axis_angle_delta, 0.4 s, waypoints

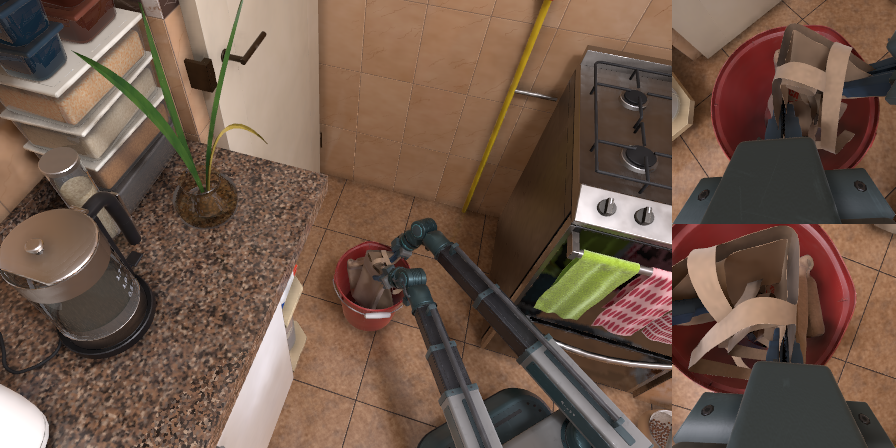R 825 -17 281, 21 35 -92, 86 -51 0, 2. L 775 55 307, 59 9 -81, 14 -99 -1, 2. Camera 143 570 1717, 52 -28 -81, -46 -89 2

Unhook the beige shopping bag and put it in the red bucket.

right position: -0.2 1.5 0.2; rotation: 0.17 -0.05 0.98 7.5; gripper: 0.0
left position: -0.2 1.3 -1.6; rotation: -0.07 0.74 -0.67 9.9; gripper: 0.0
